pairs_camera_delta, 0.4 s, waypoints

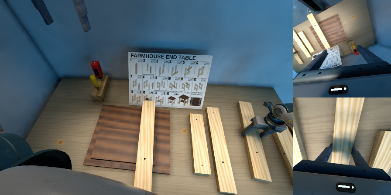R 598 216 818, 1 60 80, 98 17 -13, 74. L -244 -229 437, 0 60 80, -95 -25 20, 128. Base. Head 19 53. Camera 801, 0 -60 -80

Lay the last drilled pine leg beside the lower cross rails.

R: position x=+1 y=-7 z=-10 rotation rx=+0.2 ry=-0.4 rz=-0.2 grip=-10 | L: position x=+0 y=+0 z=+0 rotation rx=+0.0 ry=-0.2 rz=+0.1 | base forward=+0 left=-1 turn_left=+0.0
